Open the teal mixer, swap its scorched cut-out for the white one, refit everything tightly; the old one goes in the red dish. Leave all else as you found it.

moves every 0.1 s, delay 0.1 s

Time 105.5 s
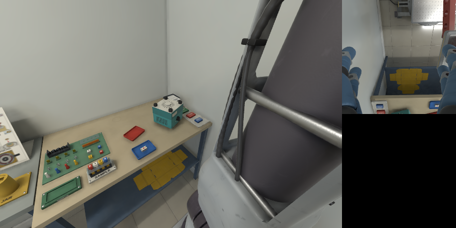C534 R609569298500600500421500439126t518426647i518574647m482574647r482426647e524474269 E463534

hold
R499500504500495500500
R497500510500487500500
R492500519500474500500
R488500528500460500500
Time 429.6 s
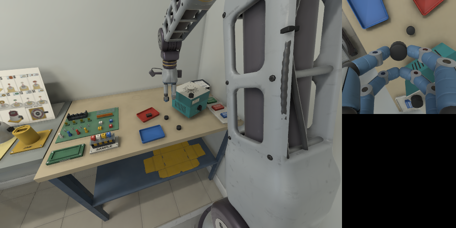C540 R499581386500600500486500599022t518481646i518519646m482506642r482495642e526481302 E481539

R501486526500446500500
R501496526500445500500
R501501527500445500500
R501500527500446500500
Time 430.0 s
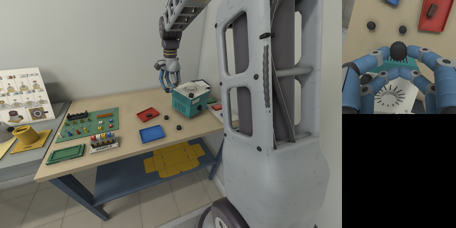C540 R500576397500600500419500558021t518481646i518518646m482506642r482495642e525485308 E481539

R501500528501446500500
R501500527501446500500
R501501526500446500500
R501501525500445500500
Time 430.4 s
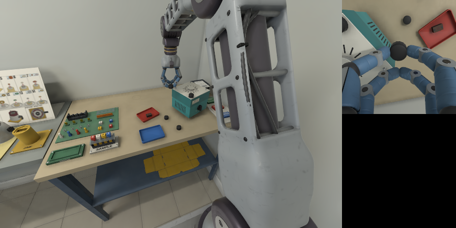C540 R501576408500600500402500482021t518481646i518518646m482506642r482495642e524490318 E481539

R501500522500445500500
R501499519501446500500
R501500515501446500500
R501500511501448500500
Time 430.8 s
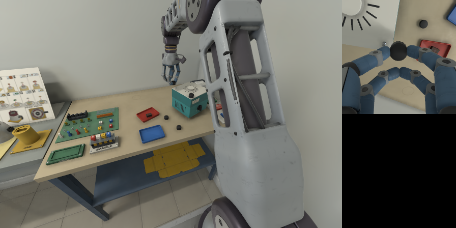C540 R501576417500600500445500416021t518481646i518518646m482506642r482495642e523497326 E481539

R500500507500460500500
R500500503500473500500
R500501501500486500500
R500500500t501515494i500478491m500492496r500509496
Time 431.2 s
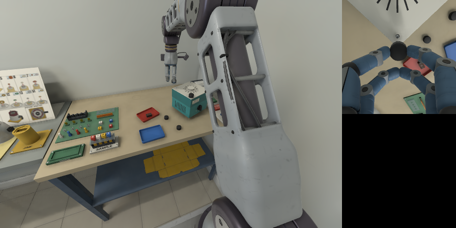C540 R501576420500600500495500400021t518481646i518518646m482506642r482495642e523499328 E481539

Rt501510497i500485495m500499500r500502500
Rt500508497i500488496m500501500r500499500
R501501500
R505507500
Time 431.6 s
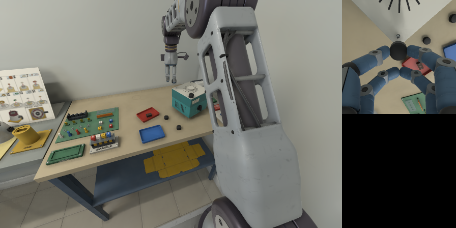C540 R501576420500600500496500400022t518480647i518519647m482508643r482493643e523499328 E481539

R509514500t500509497m500499500r500501500
R508516500
R504514500
R501510500
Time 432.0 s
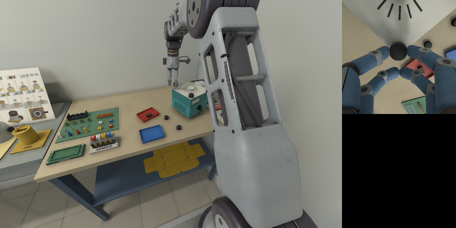C540 R504582420500600500496500400022t518480647i518519647m482508643r482493643e524499329 E481539

R500507500
R500504500
R500504500
R500503500
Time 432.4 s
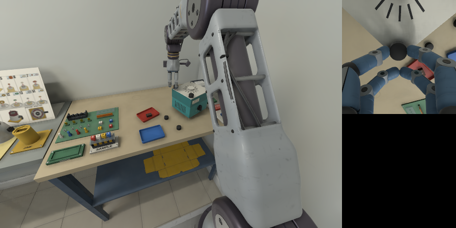C540 R504585420500600500496500400022t518480647i518519647m482508643r482493643e524500329 E481539

R500503500
hold
Rt500510496i500486495m500498499r500502499
Rt500512496i500484494m500495498r500505498
Rt500514495i500481493m500493497r500507497
R500501500500502500500t500516494i500478491m500490495r500510495
R500501502500515500500t500518493i500475489m500488494r500512494
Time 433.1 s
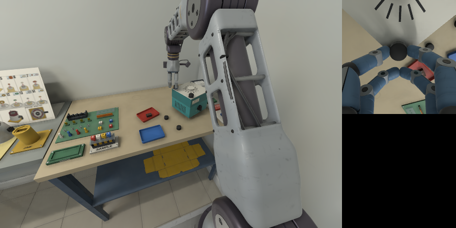C540 R504585420500600500496500400022t518481646i518519647m482507643r482494643e524500330 E481539

R501501504500530501500i501474489m500488494r500512494
R502502506500544501500
R504502508500554500500r500512494
R505502507500559500500
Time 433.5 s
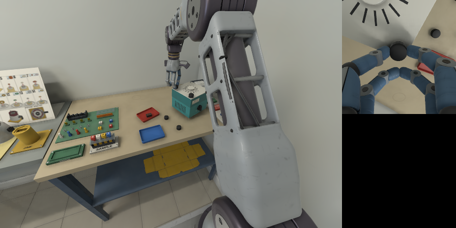C540 R505585422500600500449500414021t518481646i518518646m482506642r482495642e524501331 E481539

R507502506500560500500
R508502504500560501500
R509502503500560501500
R509501500500560500500
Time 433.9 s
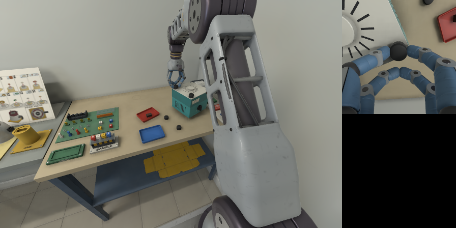C540 R508585424500600500401500485021t518481646i518518647m482506642r482495642e525502332 E481539

R509502499500560500500
R508502497500560500500
R507502495500560500500
R506502493500560500500
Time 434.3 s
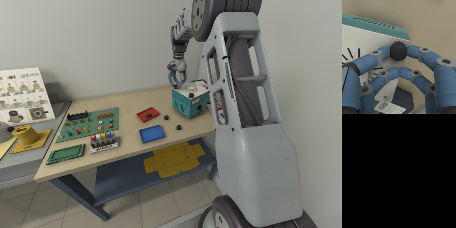C540 R512585423500600500426500567021t518481646i518518646m482506642r482495642e527501332 E481539

R505502492500560500500
R503502491500560500500
R501502491500560500500
R499502491499560500500
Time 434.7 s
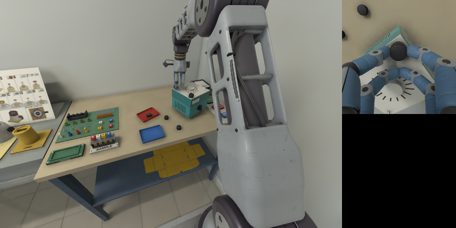C540 R513585420500600501505499600021t518481646i518518647m482506642r482495642e528499329 E481539

R497502491499560500500
R495502492500560500500
R494502493500560500500
R493501495499560500500
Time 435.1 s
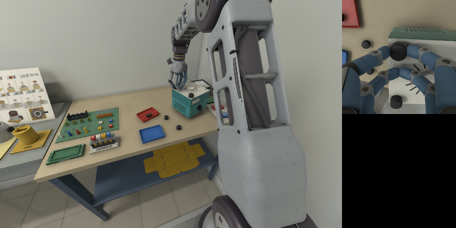C540 R511585417500600501580500560021t518481646i518518646m482506642r482495642e528496326 E481539

R492500497499560500500
R491500499499560500500
R491499501499560500500
R492499503500560500500i501475489
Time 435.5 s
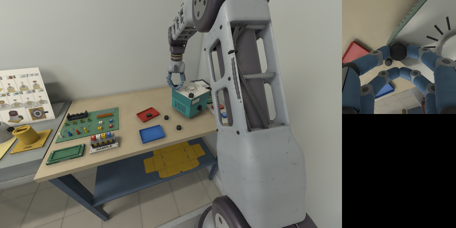C540 R508585416500600500597500475021t518481646i518518647m482506642r482495642e526496326 E481539

R493499504500558500500
R494498505500549500500
R496499504500538500500i501475489
R498499503500522500500i501475489
